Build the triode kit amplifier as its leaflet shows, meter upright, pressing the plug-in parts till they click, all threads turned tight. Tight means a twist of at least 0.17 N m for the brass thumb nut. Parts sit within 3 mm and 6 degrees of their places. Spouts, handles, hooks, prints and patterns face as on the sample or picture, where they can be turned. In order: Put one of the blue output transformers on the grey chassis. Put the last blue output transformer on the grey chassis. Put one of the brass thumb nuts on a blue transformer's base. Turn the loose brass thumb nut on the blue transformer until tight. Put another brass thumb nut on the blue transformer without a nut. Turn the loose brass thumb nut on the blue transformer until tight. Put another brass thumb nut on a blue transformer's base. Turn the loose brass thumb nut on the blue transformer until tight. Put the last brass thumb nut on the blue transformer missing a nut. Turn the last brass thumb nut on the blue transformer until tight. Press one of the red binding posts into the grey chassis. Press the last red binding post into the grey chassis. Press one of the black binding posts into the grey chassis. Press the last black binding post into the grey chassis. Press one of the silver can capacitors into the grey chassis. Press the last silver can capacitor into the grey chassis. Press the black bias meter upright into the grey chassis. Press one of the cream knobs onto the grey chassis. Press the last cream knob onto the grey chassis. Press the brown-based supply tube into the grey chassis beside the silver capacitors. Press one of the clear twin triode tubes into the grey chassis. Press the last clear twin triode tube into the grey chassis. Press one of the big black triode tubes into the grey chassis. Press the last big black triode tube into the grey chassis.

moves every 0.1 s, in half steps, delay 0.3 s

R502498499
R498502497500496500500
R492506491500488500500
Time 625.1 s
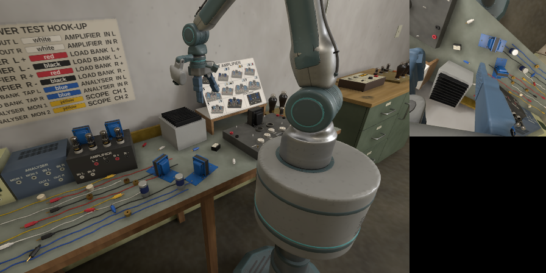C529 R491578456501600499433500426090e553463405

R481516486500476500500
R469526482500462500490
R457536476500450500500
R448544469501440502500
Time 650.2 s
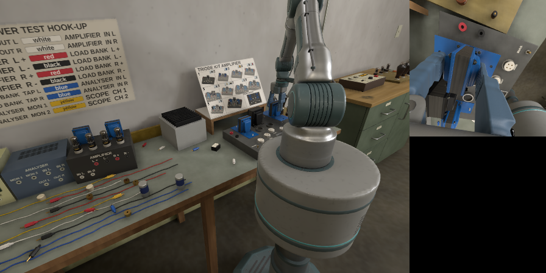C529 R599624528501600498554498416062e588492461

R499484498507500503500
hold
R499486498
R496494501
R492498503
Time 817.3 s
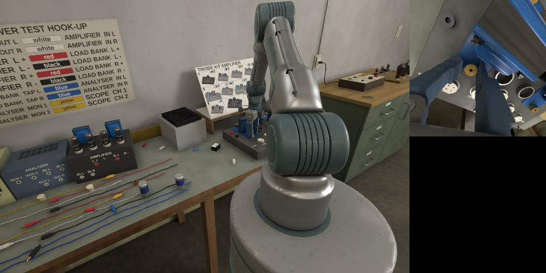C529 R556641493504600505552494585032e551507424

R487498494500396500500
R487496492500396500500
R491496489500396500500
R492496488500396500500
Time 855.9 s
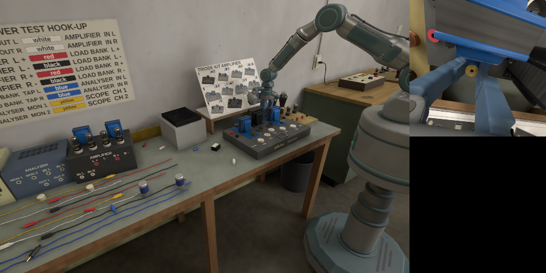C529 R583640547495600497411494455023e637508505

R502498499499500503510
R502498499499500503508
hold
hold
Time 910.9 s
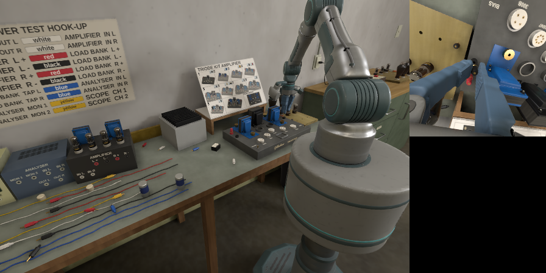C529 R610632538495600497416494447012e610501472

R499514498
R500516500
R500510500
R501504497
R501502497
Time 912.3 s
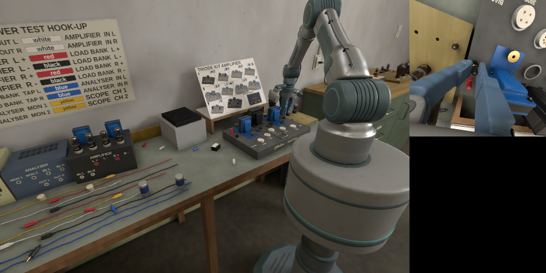C529 R611636538495600497416494447012e610503474

hold
hold
R501502497
R501508497
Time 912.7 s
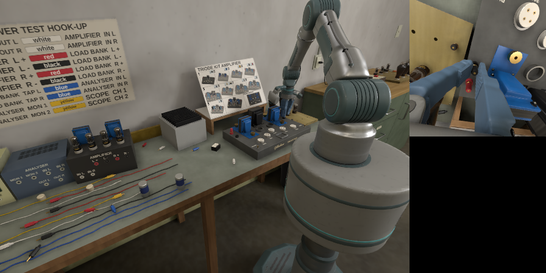C529 R610638539495600497416494447012e610505475

R501514497
R501522497
R501530497
R501536497
R499536498
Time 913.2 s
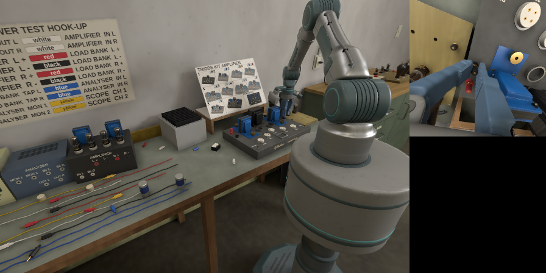C529 R610639539495600497416494447012e610505475

hold
hold
R501520497
R501506497
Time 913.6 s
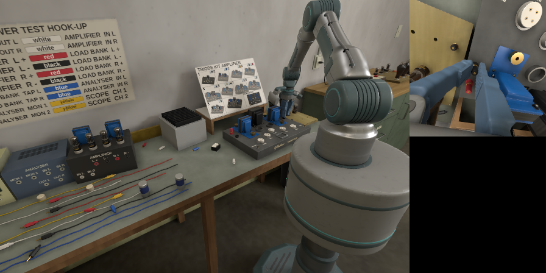C529 R611639539496600498415495447012e610506476

R501498497
R501494497500500500500
hold
hold
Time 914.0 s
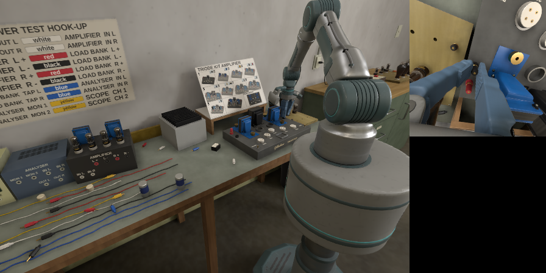C529 R611639539495600497416494447012e610506475

R499494498500500500511
hold
hold
hold
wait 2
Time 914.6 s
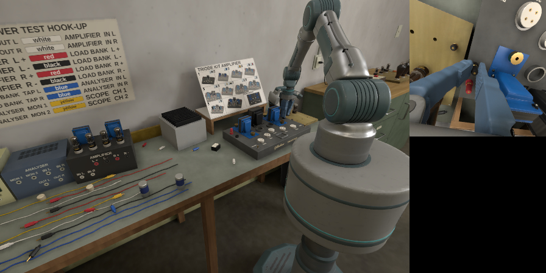C529 R611639539495600497416494447012e610505475

hold
hold
R501490497
R499480496
R499464496500502500500
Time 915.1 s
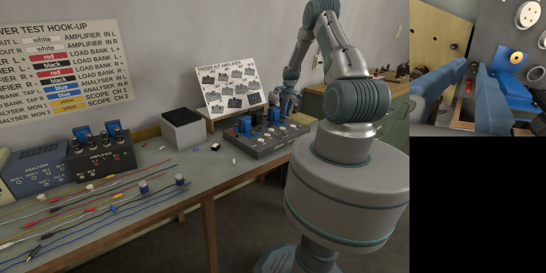C529 R610639539495600497416494447023e610505475

R501448497500508500500
R507446500502522499500
R514456503501542497500
R518472505499558498503
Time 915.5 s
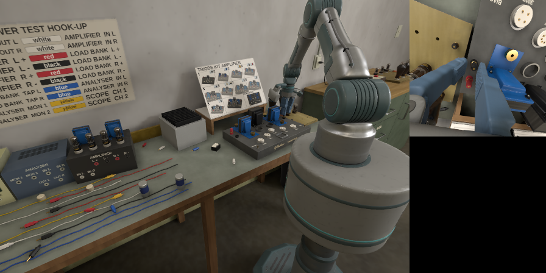C529 R610633539495600497415494448023e610503473

R520482508502568499500
R523492509502570499500
R524496508501572497500
R524502508499572498500
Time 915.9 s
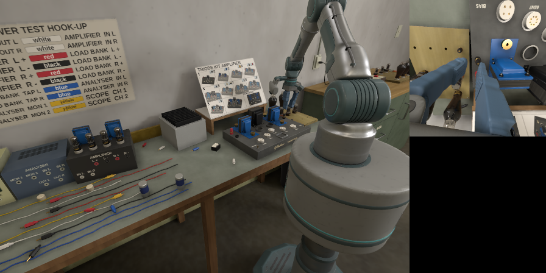C529 R614625540496600499401495486026e611498469

R522504507499572498500
R522508507501570497500
R522514507501570497500
R522526507499566498500
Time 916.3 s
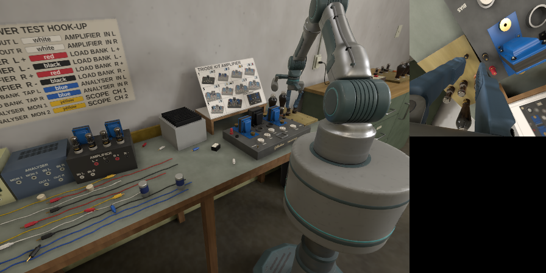C529 R618626542497600500405497532026e613498470

R521538506499560498500
R515544504499544498500
R507548500500524500500
R503544498502510499500
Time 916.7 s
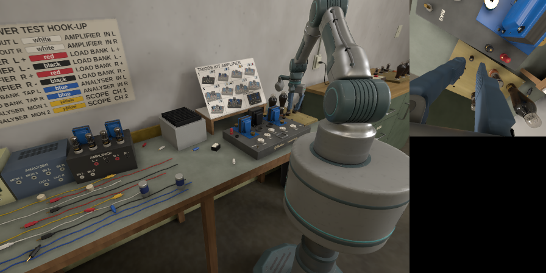C529 R623631544499600500433499574026e615502472

R501530497502504499500
R498516497
hold
R501498497
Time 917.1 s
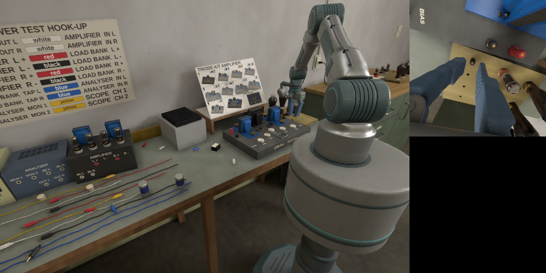C529 R625641545500600500447500585026e616510477

hold
hold
R502502496
R504508495
R504516495
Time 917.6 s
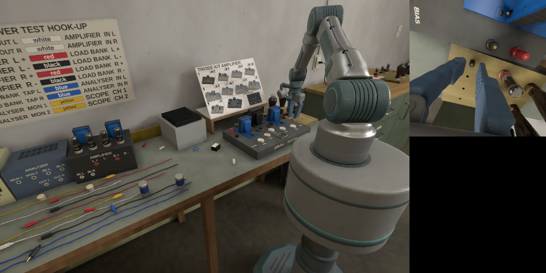C529 R624642545500600500447500585026e616511478

R502522496
R501524497
R499524496
R502518492
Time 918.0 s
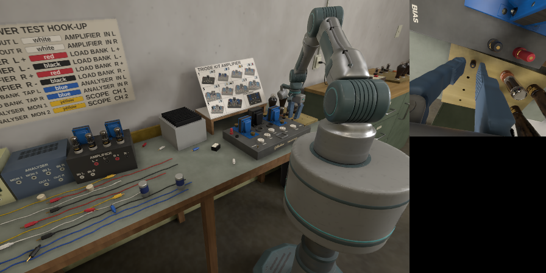C529 R625645545500600500447500585026e617512478

R503510491
R503502493
hold
hold
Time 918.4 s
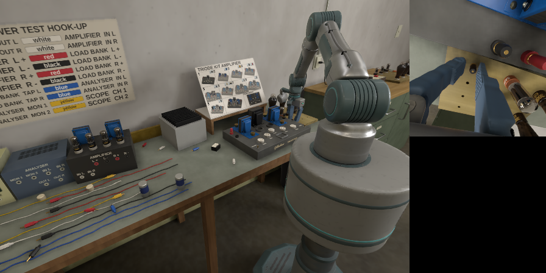C529 R625650544500600500447500585026e617515480

R501498497500500500496
hold
R502498496500500500474
hold
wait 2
